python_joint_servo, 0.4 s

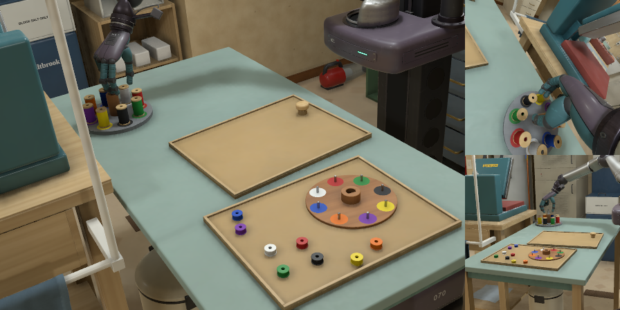R joints 54 67 45 59 -8 47 -65, 657 -271 892, 0 0 -100, 86 52 0, 47, tips 15 15 124, 24 78 125, 6 78 125, -10 41 62, -22 40 55. Torso joints 676. Base. Camera 1058 1156 1501, -38 -77 -51, -87 49 -10
arm.servo_j([0.945, 1.175, 0.780, 1.025, -0.147, 0.816, -1.133])
arm.gripper.move(0.047)
arm.move_thumb(0.015, 0.015, 0.124)
arm.move_index(0.024, 0.078, 0.125)
arm.move_middle(0.006, 0.078, 0.125)
arm.move_ring(-0.010, 0.041, 0.062)
arm.move_little(-0.022, 0.040, 0.055)
torso.move(0.676)
base.move(0.000, 0.000, 0.000)

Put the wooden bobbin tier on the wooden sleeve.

arm.servo_j([0.975, 1.051, 0.863, 1.385, -0.161, 0.694, -1.172])
arm.gripper.move(0.048)
arm.move_index(0.024, 0.079, 0.125)
arm.move_ring(-0.010, 0.040, 0.065)
arm.move_little(-0.022, 0.040, 0.058)
